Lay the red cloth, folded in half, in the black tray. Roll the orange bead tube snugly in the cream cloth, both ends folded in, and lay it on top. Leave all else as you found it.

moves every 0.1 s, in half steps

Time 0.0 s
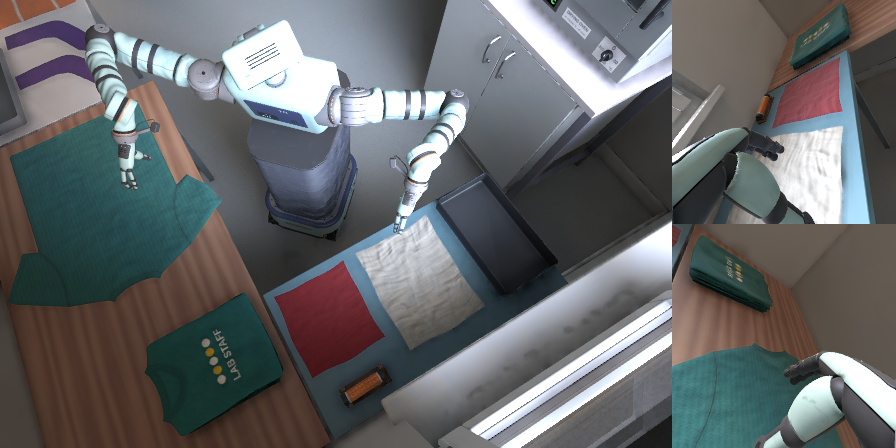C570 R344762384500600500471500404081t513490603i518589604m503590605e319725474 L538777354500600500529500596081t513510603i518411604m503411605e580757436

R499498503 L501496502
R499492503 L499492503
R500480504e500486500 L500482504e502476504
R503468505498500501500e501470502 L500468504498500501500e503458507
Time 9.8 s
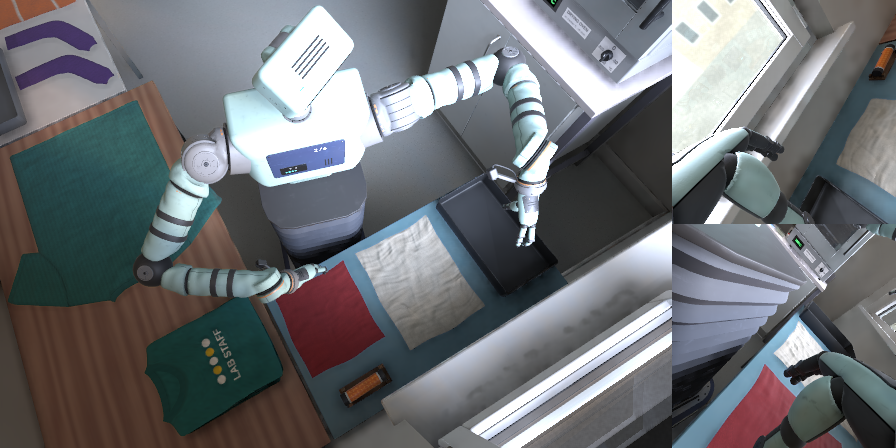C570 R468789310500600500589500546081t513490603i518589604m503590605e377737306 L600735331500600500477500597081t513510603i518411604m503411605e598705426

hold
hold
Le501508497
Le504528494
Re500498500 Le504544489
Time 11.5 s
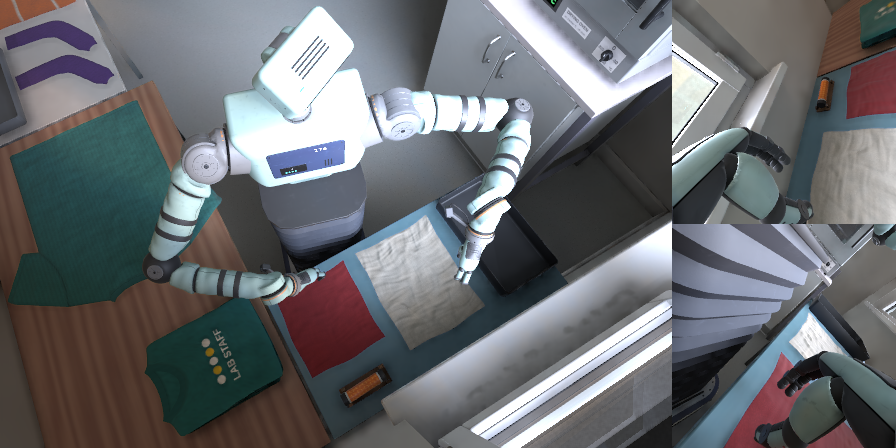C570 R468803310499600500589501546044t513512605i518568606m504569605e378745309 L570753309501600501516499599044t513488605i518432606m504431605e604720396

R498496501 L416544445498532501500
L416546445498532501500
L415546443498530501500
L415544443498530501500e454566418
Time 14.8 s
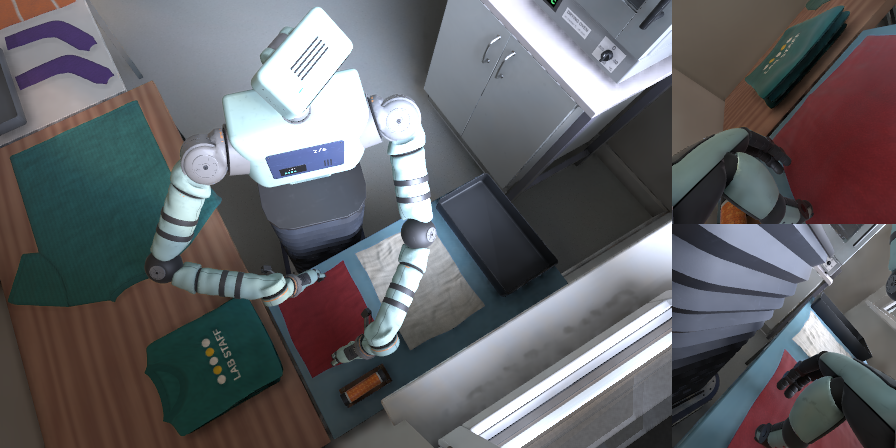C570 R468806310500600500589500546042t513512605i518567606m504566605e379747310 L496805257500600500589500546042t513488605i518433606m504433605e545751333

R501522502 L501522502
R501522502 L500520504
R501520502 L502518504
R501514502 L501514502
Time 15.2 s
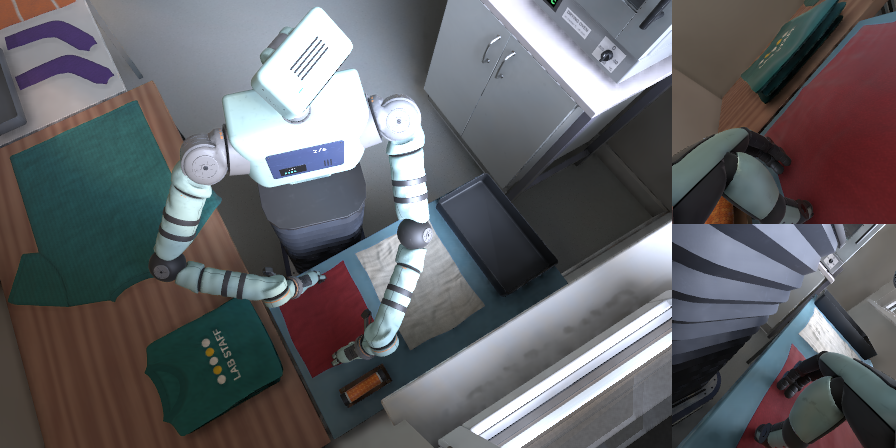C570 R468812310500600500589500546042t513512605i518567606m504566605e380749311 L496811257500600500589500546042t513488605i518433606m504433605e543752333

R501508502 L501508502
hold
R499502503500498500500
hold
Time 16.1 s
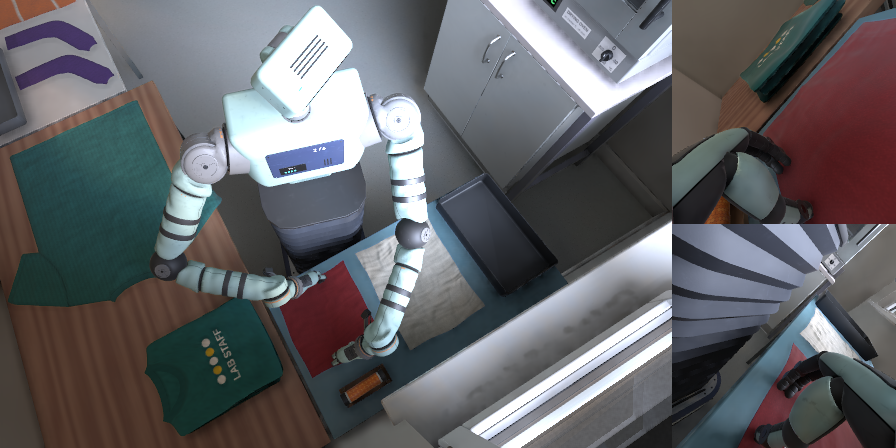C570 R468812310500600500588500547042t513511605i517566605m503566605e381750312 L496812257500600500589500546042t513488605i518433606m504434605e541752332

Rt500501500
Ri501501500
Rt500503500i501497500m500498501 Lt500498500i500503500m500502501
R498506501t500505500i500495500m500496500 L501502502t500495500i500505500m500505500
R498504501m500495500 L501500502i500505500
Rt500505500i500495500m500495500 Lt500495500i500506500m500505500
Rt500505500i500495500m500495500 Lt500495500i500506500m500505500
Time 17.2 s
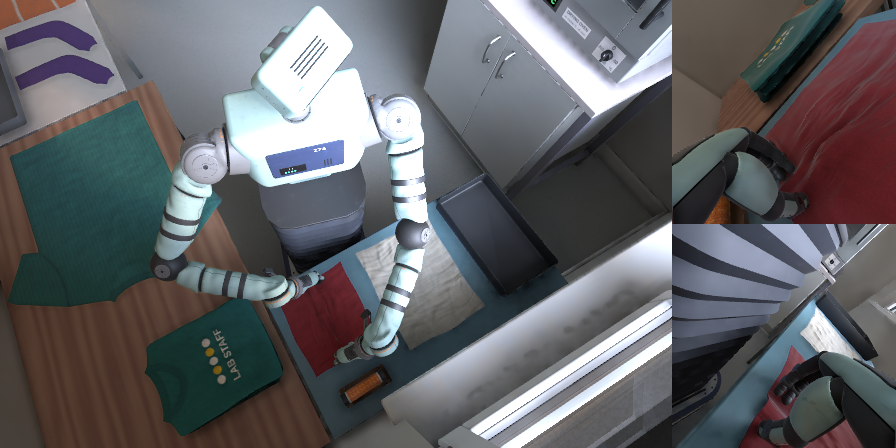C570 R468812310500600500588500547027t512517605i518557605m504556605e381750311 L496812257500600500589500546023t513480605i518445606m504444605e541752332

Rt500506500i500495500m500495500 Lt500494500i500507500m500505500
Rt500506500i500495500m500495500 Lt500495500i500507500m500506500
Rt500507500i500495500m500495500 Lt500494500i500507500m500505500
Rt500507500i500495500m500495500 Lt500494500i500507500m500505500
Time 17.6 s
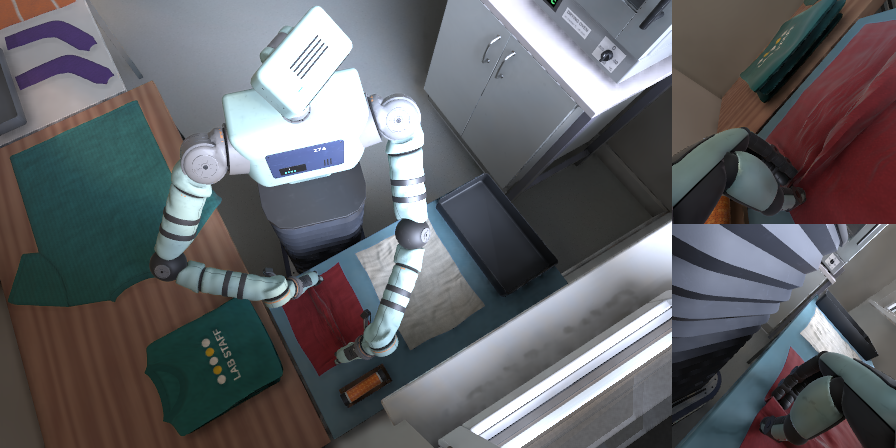C570 R468812310500600500588500547018t512520605i518551605m504550605e381750311 L496812257500600500589500546011t513475605i518452606m504450605e541752332

Rt501507500i500495500m500495500 Lt500494500i500507499m500505500
Rt501507499i500495500m500495500 Lt500493500i500508498m500505500
Rt501508499i500494500m500495500 Lt500495499m500506500
Rt501507500i500494500m500495500 Lt500498499m500506500
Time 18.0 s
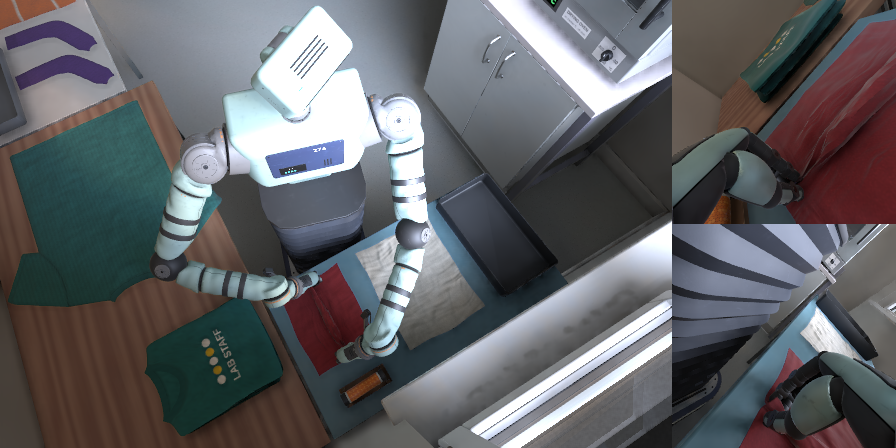C570 R468812310500600500588500547005t512527605i518545606m504544605e381750311 L496812257500600500589500546002t512471606i518458606m504456606e541752332

Rt500506500i500494499m500495500 Li499502499m500506499
Rt500503499i500498499m500499499 Lt502486496i499507497m500503498
Rt502519493i499487495m500494497 Lt504471488i498516492m500506495
Rt504533484i497479489m501489494 Lt506459478i497523486m501510492
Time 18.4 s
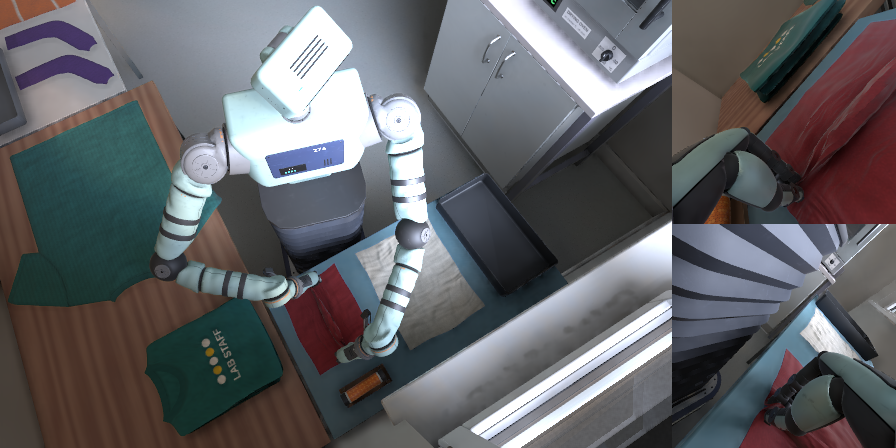C570 R468812310500600500588500547000t512529605i516540605m503541605e381750311 L496812257500600500589500546000t512472605i518460605m503458605e541752332

Rt507540476i498474484m502486492 Lt507457475i496525484m501512492
Rm502487492
R499498503t507538477 L501496502
R499490503i497477485 L502488504
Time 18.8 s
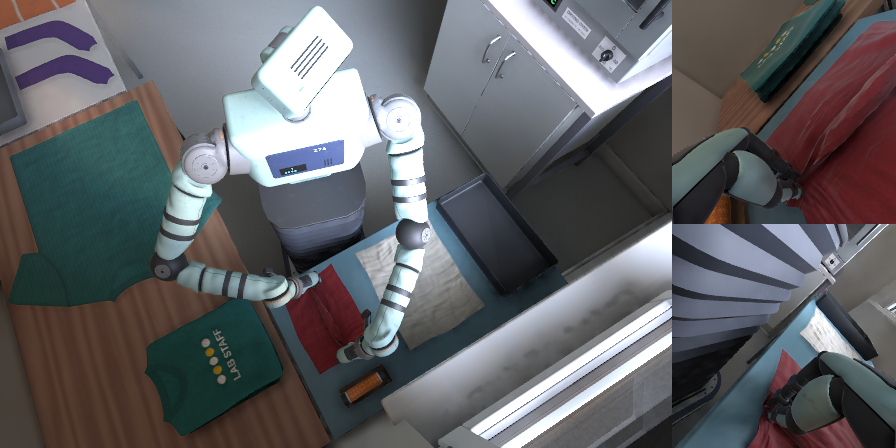C570 R468812310500600500588500547000t511531604i517538604m503539605e381750311 L496811257500600500589500546000t512469605i518458605m504458605e542752332

R499474503t507538477 L502472504m500513492
R501458502m502487492 L500456504
R501444502 L500442504
R502432504 L500432504
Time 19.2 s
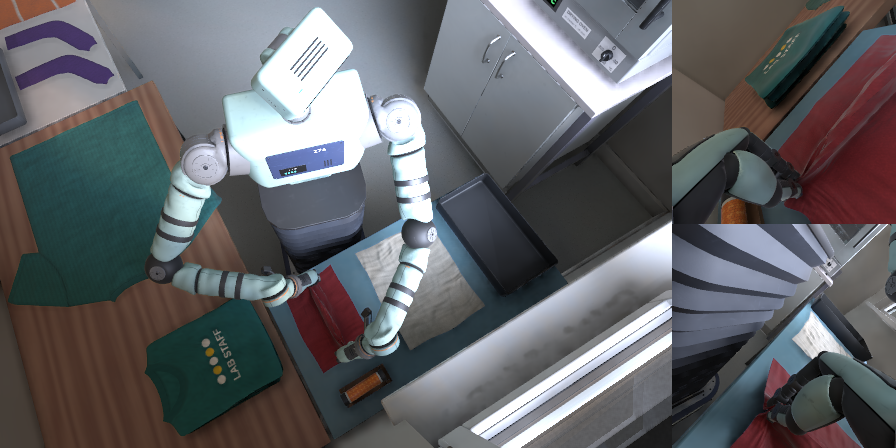C570 R468804310500600500588500547000t511532604i518538604m503539605e379745309 L496803257500600500589500546000t512469605i518458605m504458605e546751333

R501422502 L499422503
R501418502 L499416503
R501414502i496476484 L501414502500500500500
R501412502 L501412502
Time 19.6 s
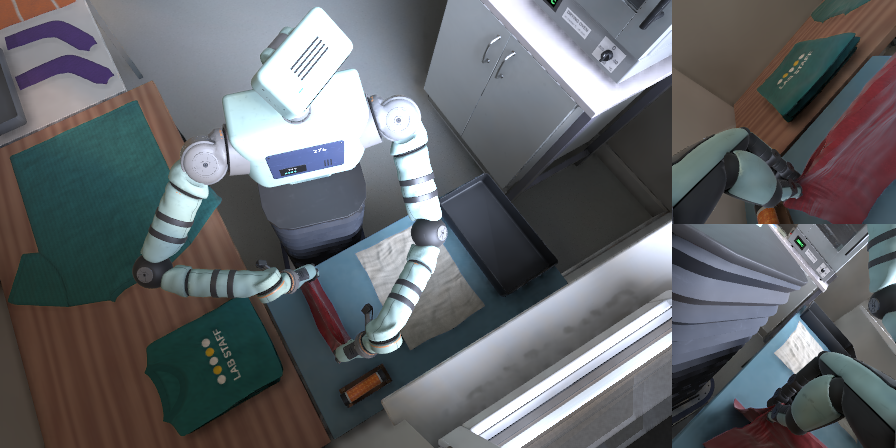C570 R468786310500600499588500547000t511532604i518538604m503539605e377735304 L496786258500600500589500546000t512469605i518458605m504458605e551746331

R501416502 L500416504
R501420502 L500420504
R501436502 L499434503
R502458504 L501456502
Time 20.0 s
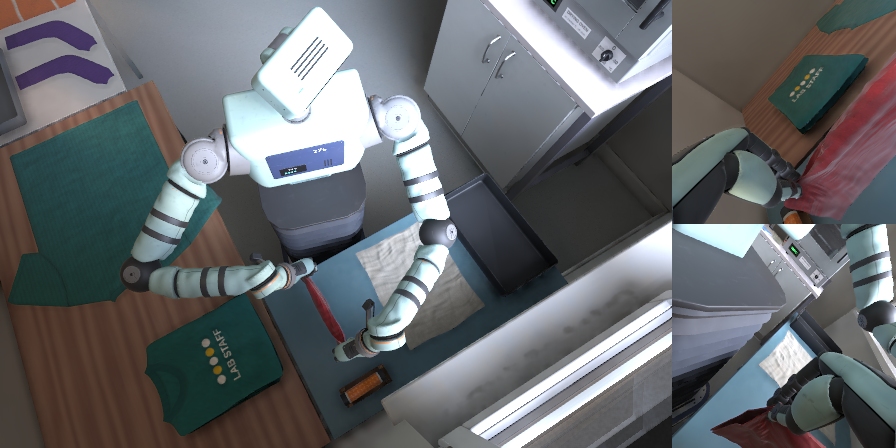C570 R468770310500600500588500547000t511532604i518538604m503539605e377724300 L496769258500600500589500546000t512469605i518458605m504458605e555738328

R501476502 L501476502
hold
L501496502
hold
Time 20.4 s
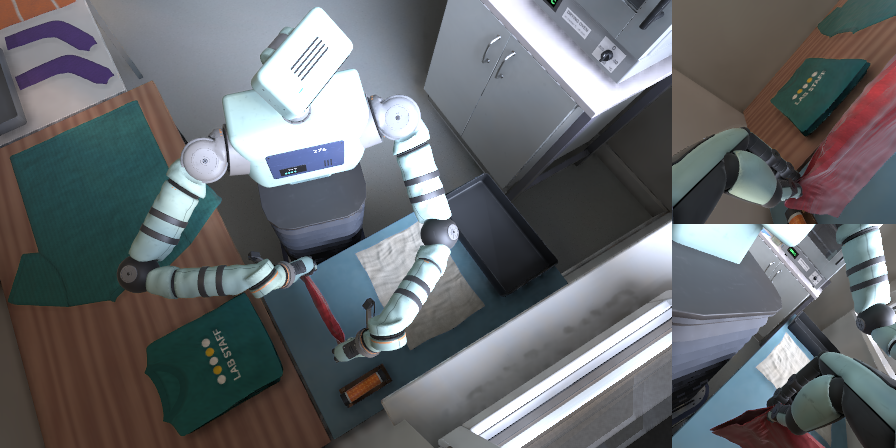C570 R468767310500600500588500547000t511532604i518538604m503539605e377723300 L496767258500600500589500546000t512469605i518458605m504458605e555737327

hold
hold
hold
hold
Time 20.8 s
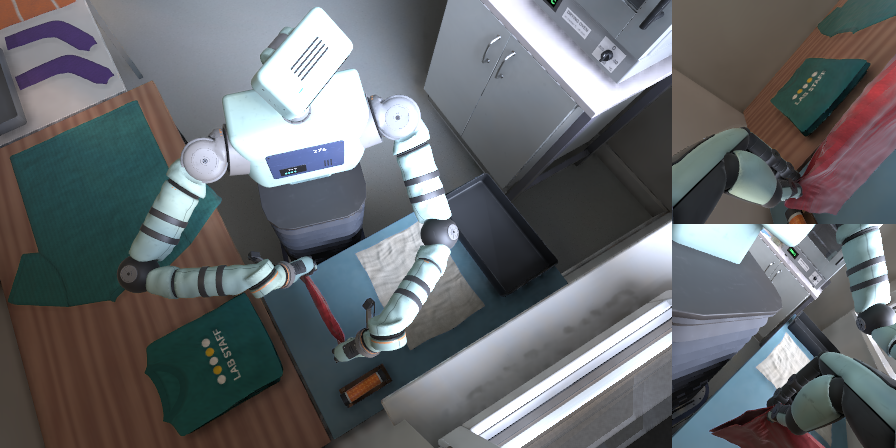C570 R468767310500600500588500547000t511532604i518538604m503539605e377723300 L496766258500600500589500546000t512469605i518458605m504458605e555737327

B499505503
B498515510
B495527518
B493539526
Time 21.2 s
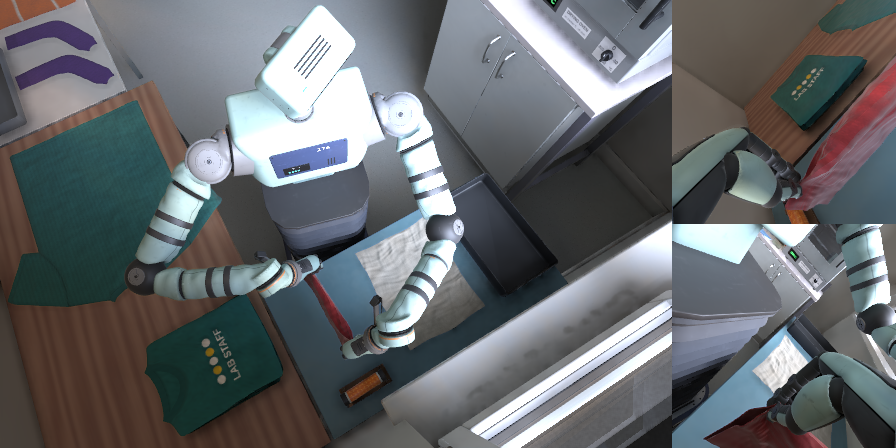C570 R475767312501600500587499550000t511532604i518538604m503539605e386723299 L504767260501600500587499549000t512469605i518458605m504458605e563737332

B491549533
B490555537
B488560540
B488561541
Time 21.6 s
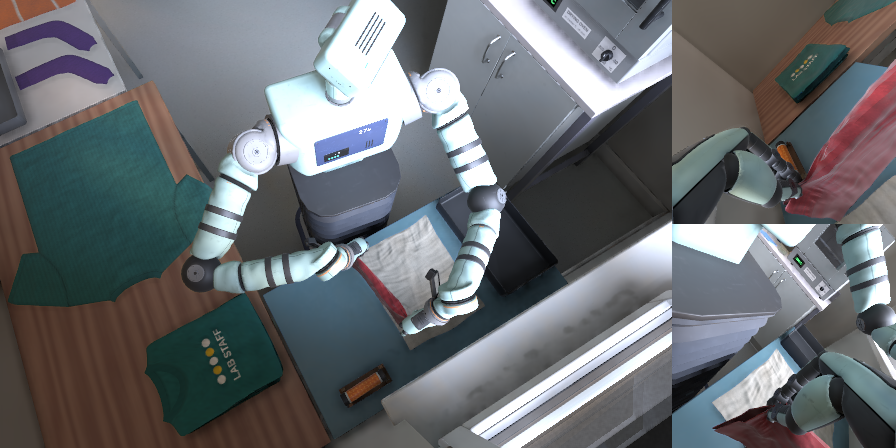C570 R507767324500600500581500559000t511532604i518538604m503539605e418723301 L542767276500600500581500558000t512469605i518458605m504458605e590737353

B488560540
B489556538
B491550534
Rm502486492 B493542528
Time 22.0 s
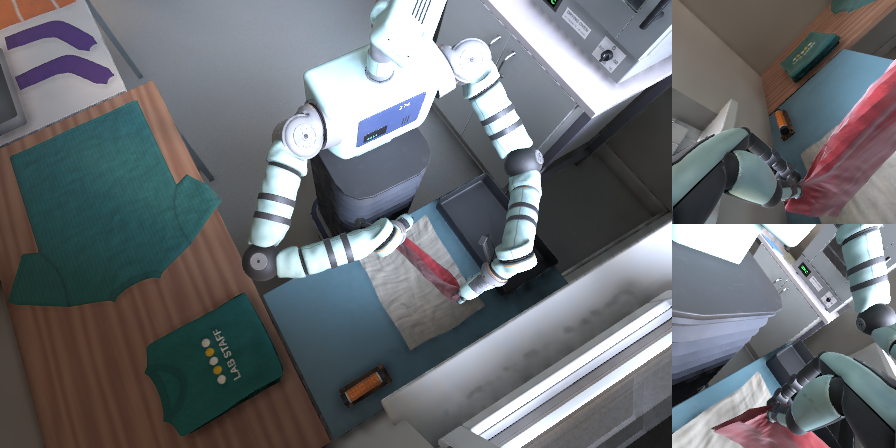C570 R537767340500600500574501568000t511532604i518538604m503539605e451723307 L577766297500600500574500567000t512469605i518458605m504458605e616737378

B494531521
B496519513
Rt507538477
hold
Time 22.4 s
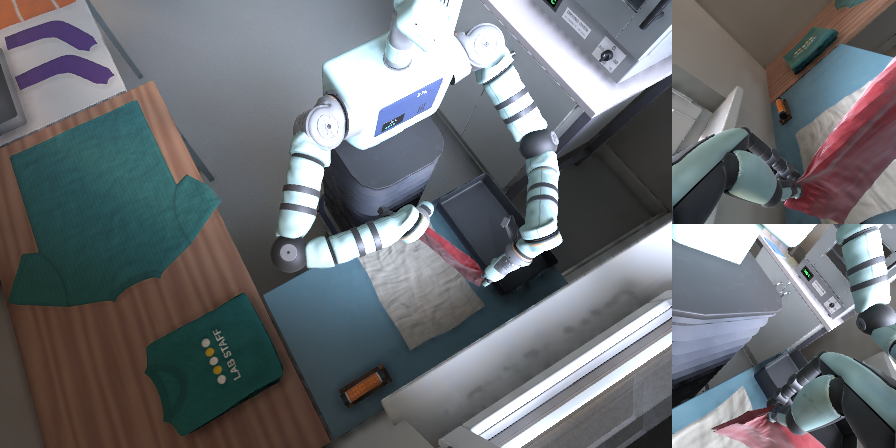C570 R548767347499600500570501571000t511532604i518538604m503539605e462723310 L590766305500600500571500570000t512469605i518458605m504458605e625737388

hold
hold
hold
hold
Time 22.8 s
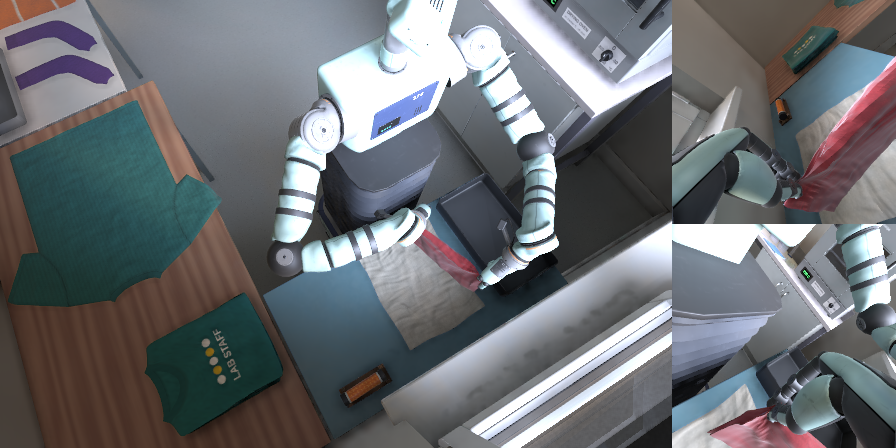C570 R547767346500600500571500571000t511532604i518538604m503539605e463723310 L588767304500600500571500570000t512469605i518458605m504458605e625737388

hold
hold
hold
hold
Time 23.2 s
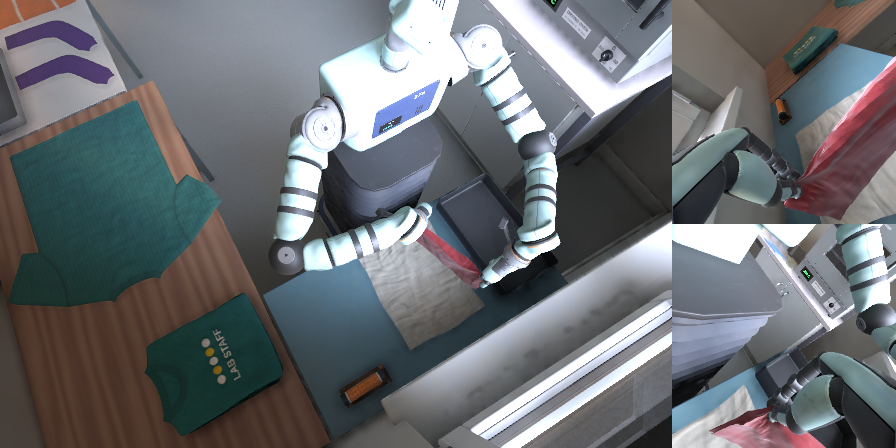C570 R547767346500600500571500571000t511532604i518538604m503539605e463723310 L589767305500600500571500570000t512469605i518458605m504458605e625737388

hold
hold
hold
R511502510500504500500 L507502505500504500500
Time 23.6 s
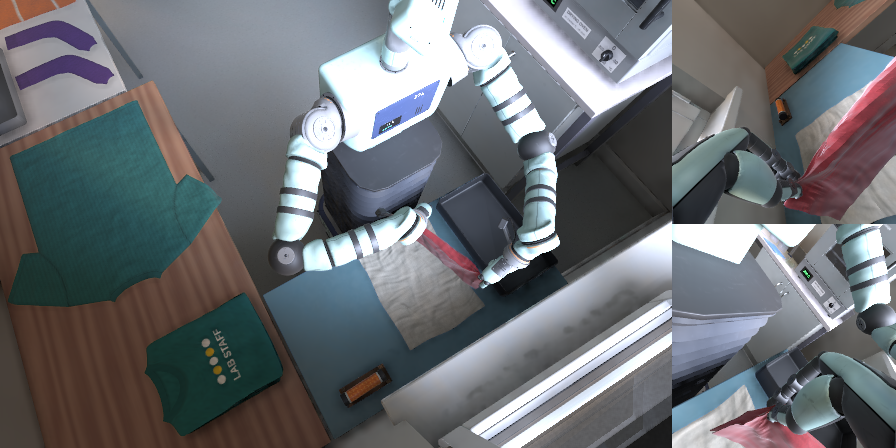C570 R547767346500600500571500571000t511532604i518538604m503539605e463723310 L589767304500600500571500570000t512469605i518458605m504458605e625737388

R526506516500508500500 L512508507500508500500
R545514525500512500500 L522514509500512500500
R560522533500518500500 L535522512500516500500
R572524539499522498500 L540526514500520500500
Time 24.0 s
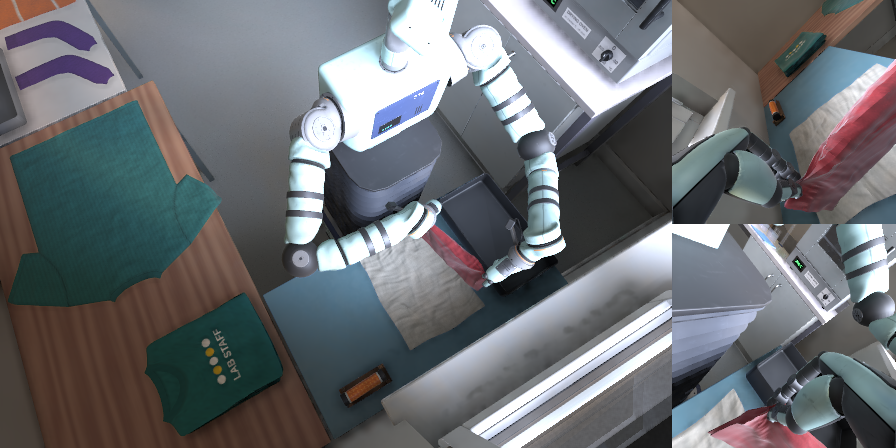C570 R554770350499600500576500565000t511532604i518538604m503539605e472727309 L592769306500600500576500565000t512469605i518458605m504458605e626738389

R576526543499522498500 L541528516500522500500
R574530544499518498500 L543530519500518500500
R572532543499516498500 L546534522500514500500
R569538542499510498500 L553538528500510500500
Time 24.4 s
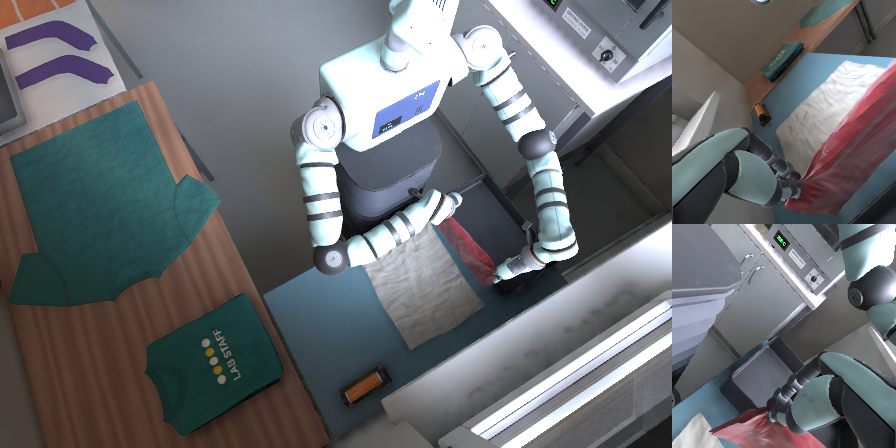C570 R573778360500600501585500552000t511532604i518538604m503539605e489735313 L604778309500600500585500552000t512469605i518458605m504458605e627740392

R566542541499506498500e567546537 L559542536
R564544540 L560544538
R560544538 L558544538
R557542535 L558540537
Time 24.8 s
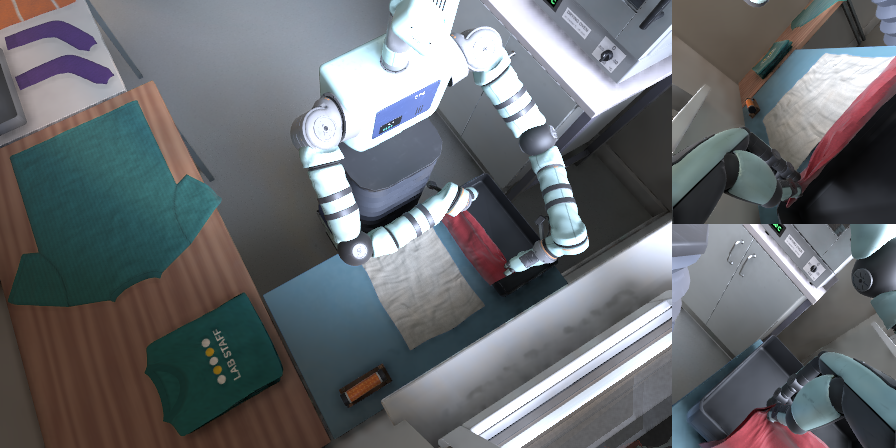C570 R587788368499600500586500550000t511532604i518538604m503539605e504743321 L617788317500600500586500551000t512469605i518458605m504458605e630744398

R554538534 L554538534
R549538532 L549536532
R545538529 L545538529
R541540525 L539538526
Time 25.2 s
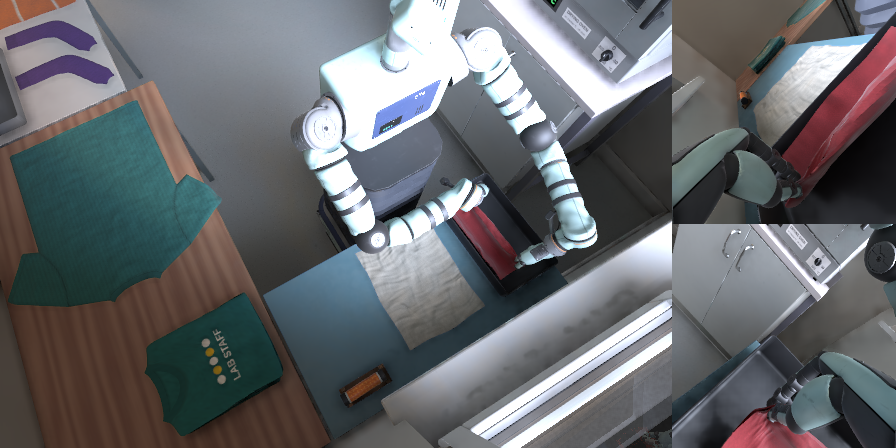C570 R599797375500600500586500550000t511532604i518538604m503539605e514748330 L629797324499600500586500550000t512469605i518458605m504458605e632746403

R535540523 L534540524
R530540521 L529538519
R526536516 L526534516
R519526511 L518524514
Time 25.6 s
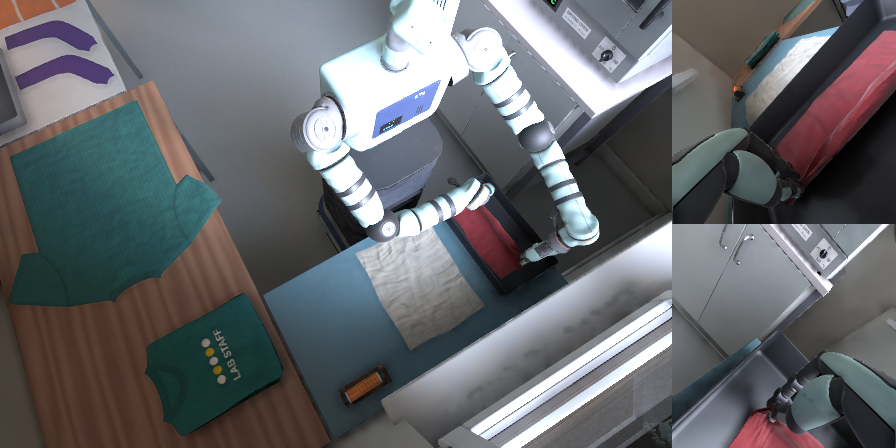C570 R607807379500600500586500550000t511532604i518538604m503539605e521751338 L636807328499600500586500550000t512469605i518458605m504458605e631747403

R511516508 L511514508
L504504505499500498500
hold
L496496502
